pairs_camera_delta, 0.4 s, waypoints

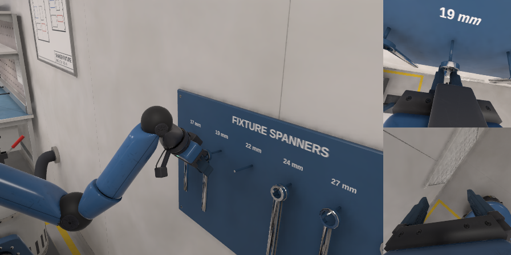R -3 586 855, 31 79 52, -9 57 -82, 94. L 36 114 911, 53 57 63, 60 27 -75, 17. Camera 1732, 0 -94 -33

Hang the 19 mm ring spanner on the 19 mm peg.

R: position x=+0 y=+0 z=+0 | L: position x=+16 y=+1 z=+14 rotation rx=+0.1 ry=+0.1 rz=-0.2 grip=-17
